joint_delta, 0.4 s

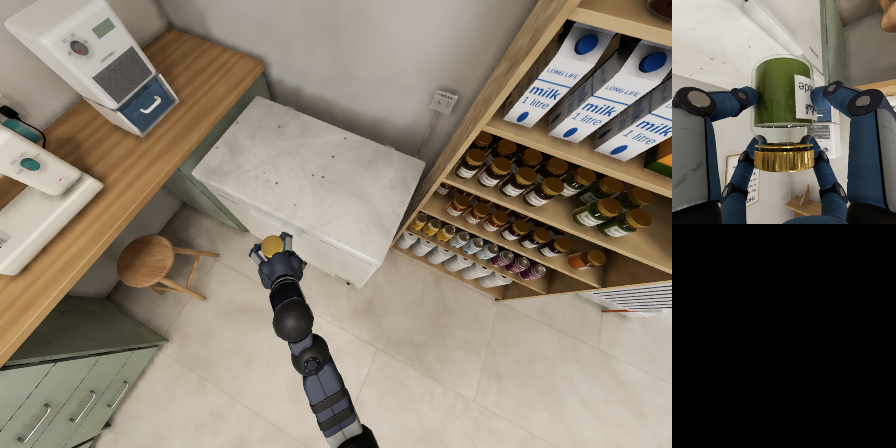R joints -12 -1 119 0 -67 -45, 459 103 1112, 75 17 -64, 29 79 54, 65, tips 0 -45 146, 44 0 146, 2 36 145, -36 -3 145. Torso joints 674. Base. Head -13 68. Camera 255 -13 1737, 36 -9 -93, -23 -97 0

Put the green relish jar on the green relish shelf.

R497501501507499496485t501526492i464482483m482471486r527514489 B483478480
